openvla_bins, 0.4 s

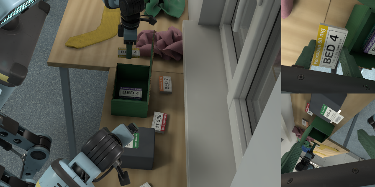R -63 129 1031, 9 3 100, -77 64 5, 110. L -46 -166 1498, -7 71 70, 3 70 -71, 47. Base. Camera 1070, 6 -69 -72

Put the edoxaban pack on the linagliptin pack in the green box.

128 128 128 128 128 128 255 134 168 78 130 138 136 99 128 128 128
